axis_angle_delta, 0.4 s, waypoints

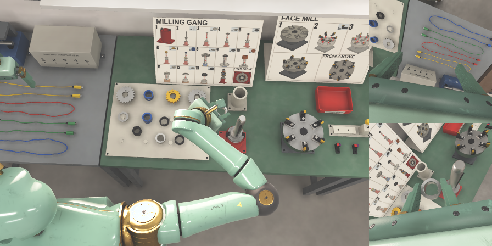R 417 -481 279, 43 -58 -69, -81 -59 -1, 40. L 482 156 415, 0 0 -100, 0 100 0, 110. Base. Camera 11 -350 1301, 34 0 -94, -5 -100 -1

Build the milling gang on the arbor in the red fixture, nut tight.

right position: -2.9 -6.0 2.5; rotation: -0.04 0.07 1.00 3.1; gripper: 3.0
left position: 0.0 0.0 0.0
